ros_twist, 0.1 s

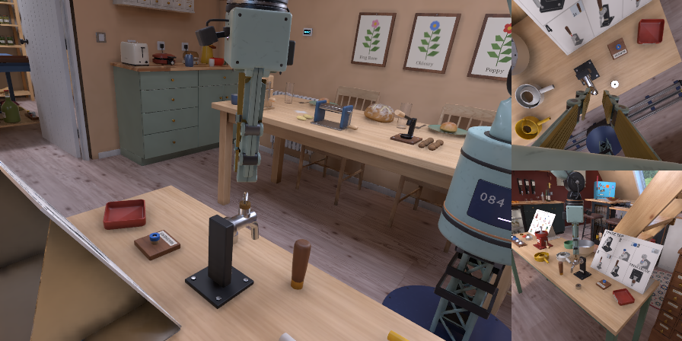R 821 -323 216, 0 -1 -100, -60 -80 1, 32. Camera 1210 48 421, -69 -62 -37, -68 73 7

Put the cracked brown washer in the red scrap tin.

twist: {linear: {x: 0.021, y: 0.023, z: -0.088}, angular: {x: -0.02, y: 0.02, z: 0.15}}
gripper: {position: 0.032}
